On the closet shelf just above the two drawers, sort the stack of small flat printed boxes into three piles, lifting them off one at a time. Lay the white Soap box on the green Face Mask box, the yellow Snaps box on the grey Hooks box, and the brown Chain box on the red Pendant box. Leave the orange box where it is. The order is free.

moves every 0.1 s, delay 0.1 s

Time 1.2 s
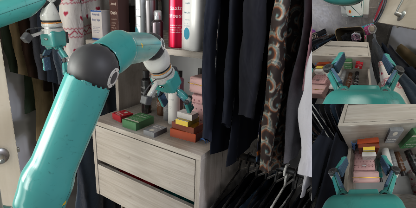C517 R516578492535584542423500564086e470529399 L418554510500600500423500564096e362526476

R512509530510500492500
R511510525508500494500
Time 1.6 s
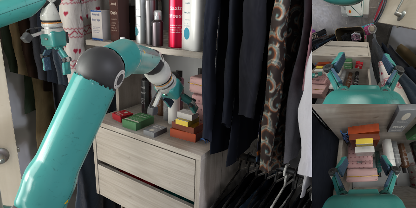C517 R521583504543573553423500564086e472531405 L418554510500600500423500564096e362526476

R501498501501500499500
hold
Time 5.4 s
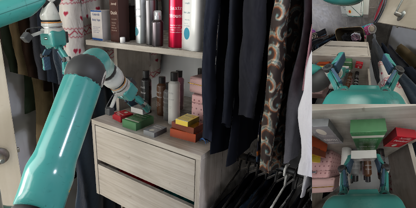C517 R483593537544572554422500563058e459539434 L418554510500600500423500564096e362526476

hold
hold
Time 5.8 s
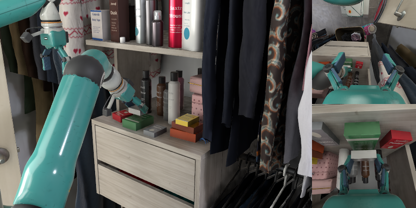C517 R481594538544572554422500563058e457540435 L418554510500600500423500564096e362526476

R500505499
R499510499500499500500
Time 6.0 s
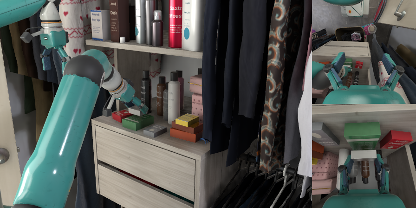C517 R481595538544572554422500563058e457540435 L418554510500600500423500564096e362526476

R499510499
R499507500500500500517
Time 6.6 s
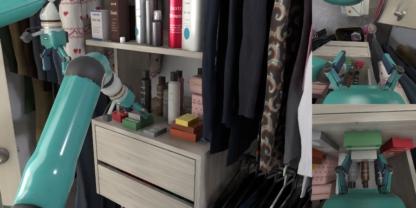C517 R481599537543572554422500562074e458540436 L418554510500600500423500564096e362526476

hold
hold
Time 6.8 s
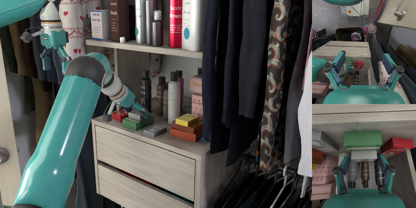C517 R481599537543572554422500562076e458540436 L418554510500600500423500564096e362526476

hold
R498490498
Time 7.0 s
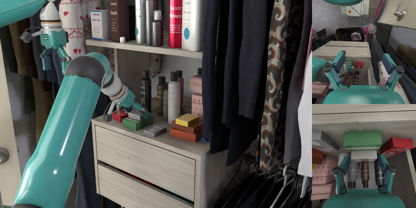C517 R481599537543572554422500562076e458540436 L418554510500600500423500564096e362526476

R498482494
R508480487
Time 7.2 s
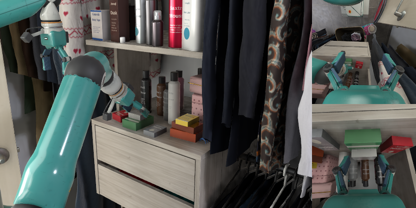C517 R481597537543572554422500562076e458540435 L418554510500600500423500564096e362526476

R520483479499500501500
R531487474
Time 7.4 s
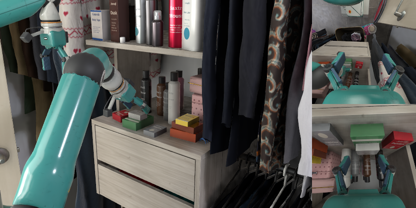C517 R483593534543572554422500562076e458538432 L418554510500600500423500564096e362526476

R536489471
R538490470499500500500
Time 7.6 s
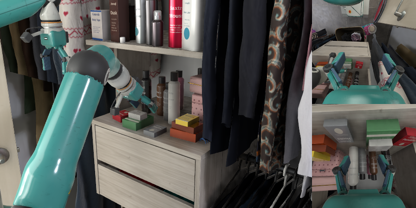C517 R491591528543572554422500562076e462536427 L418554510500600500423500564096e362526476

R538490469498501500500
R537492470
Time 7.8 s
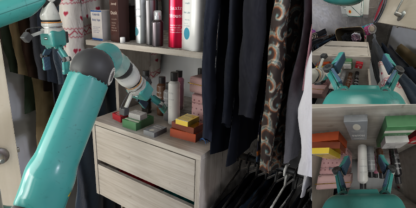C517 R499589521543573553422500562076e465534421 L418554510500600500423500564096e362526477

R536494471499501501500
R532496473
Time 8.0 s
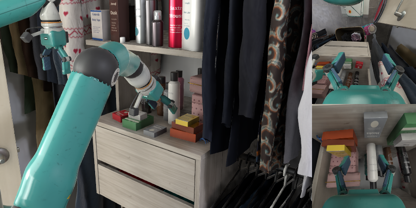C517 R507587515543573553422501563076e468533416 L418554510500600500423500564096e362526477

R528497475
R524501482499500500500
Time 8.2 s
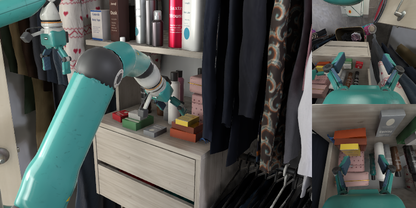C517 R514587509542574552422500563076e471532411 L418554510500600500423500564096e362526477

R519504490
R511503495
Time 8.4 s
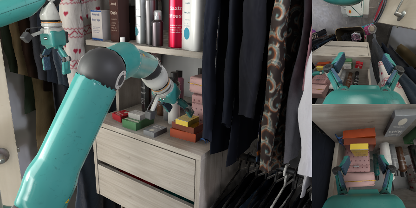C517 R519587506542574552422500563076e473532408 L418554510500600500423500564096e362526477

R504500498
hold
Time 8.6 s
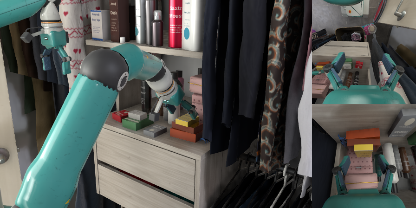C517 R521588505542574552422500563076e474532408 L418554510500600500423500564096e362526476

hold
hold
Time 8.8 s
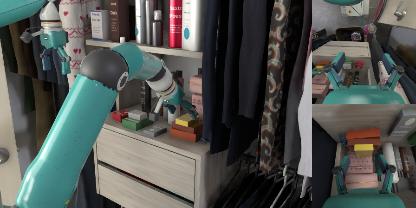C517 R521588505542574552422500563076e474532408 L418554510500600500423500564096e362526476

hold
R504504505
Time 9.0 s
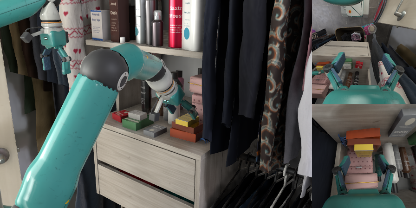C517 R521588505542574552422500563076e474532408 L418554510500600500423500564096e362526476

R508509510500500501487
R509511512
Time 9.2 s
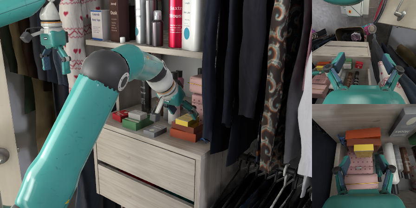C517 R522590507542574552422500563076e474533409 L418554510500600500423500564096e362526476

R508509509
R504504504
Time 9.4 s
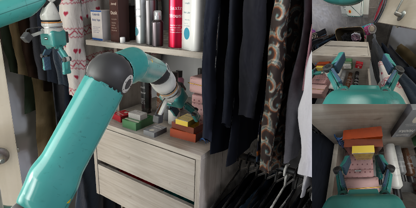C517 R524592509542575551422500563069e476535412 L418554510500600500423500564096e362526476

hold
hold
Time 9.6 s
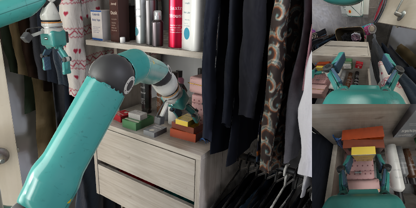C517 R525593510542575552422500563063e476536414 L418554510500600500423500564096e362526476

R499499500500500500481
hold
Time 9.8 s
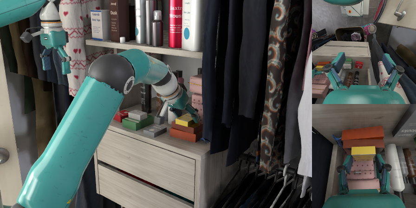C517 R525593510542575552422500563061e476536414 L418554510500600500423500564096e362526476

hold
hold
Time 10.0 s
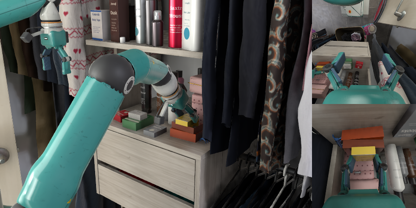C517 R525593510542575552422500563049e476536414 L418554510500600500423500564096e362526476

hold
hold
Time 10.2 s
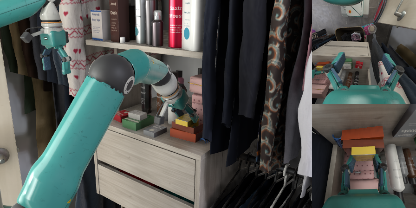C517 R525593510542575552422500563048e476536414 L418554510500600500423500564096e362526476

R499492499
R496486499
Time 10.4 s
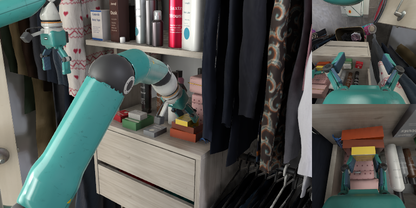C517 R525593510542575551422500563048e476536414 L418554510500600500423500564096e362526476

R484487503
R471492508501500499500
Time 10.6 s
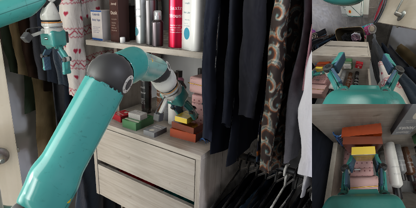C517 R524590510542575552422500563048e476535413 L418554510500600500423500564096e362526476

R461497513
R457500514
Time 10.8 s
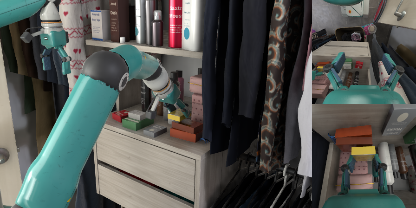C517 R516589512542574552422500563048e473534413 L418554510500600500423500564096e362526476

R461507512
R468513509
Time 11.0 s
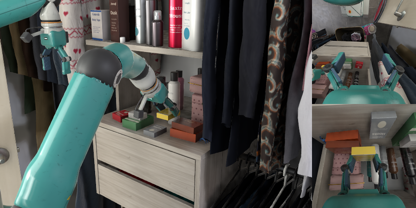C517 R507589515543574552423500563048e470533415 L418554510500600500423500564096e362526476

R476517505500500501500
R484517502
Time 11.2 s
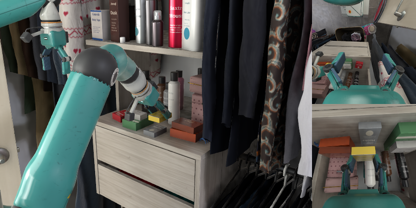C517 R501593517542574552422500563048e468533417 L418554510500600500423500564096e362526476

R491510501
hold
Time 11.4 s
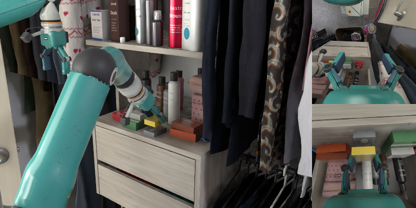C517 R498597517542574552423500563048e467533418 L418554510500600500423500564096e362526476

hold
hold
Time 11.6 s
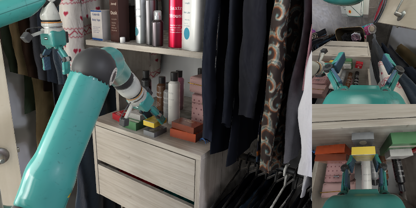C517 R497597518542574552423499563048e467533419 L418554510500600500423500564096e362526476

R500506500
R499512501
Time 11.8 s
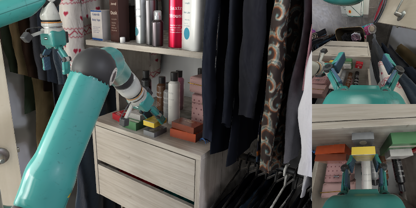C517 R497597518542574552423499563048e467533419 L418554510500600500423500564096e362526476

R499512501
R499507500500501500517
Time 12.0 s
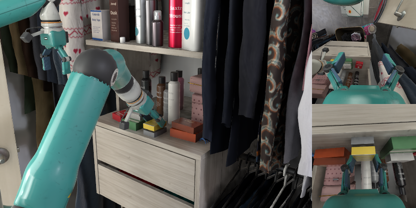C517 R497601518542574552423499563048e467534420 L418554510500600500423500564096e362526476

R499503499
hold
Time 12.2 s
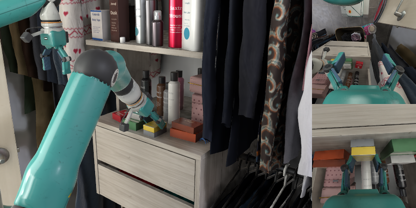C517 R497602518542574552423500564052e467534420 L418554510500600500423500564096e362526476

R500499500
hold
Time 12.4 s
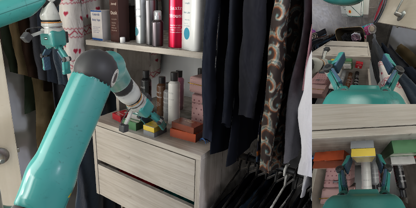C517 R497603518542574552423500564066e467534421 L418554510500600500423500564096e362526476

hold
R498490498 L511504499501503497500
R495481493 L524510500502507494500
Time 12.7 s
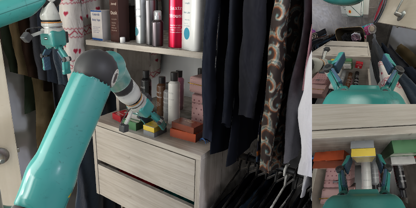C517 R497602518542574552423499564066e467534421 L418554510500600500423500564096e362526476

R489479480 L535514500503510491500
R484483467 L541516500504512489500
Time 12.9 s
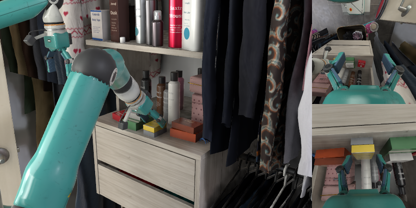C517 R496599517542574552423499564066e466533418 L423556510504600501426503567096e363526477

R480485458 L544518499505513489500
R478486454 L545518500505513488500
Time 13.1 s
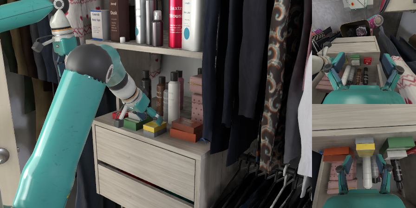C517 R493595510542574552423499564066e465530411 L432560510512599503433506574096e365526477

R477485452 L546518500504514488500
R477485453 L546518500504514487500
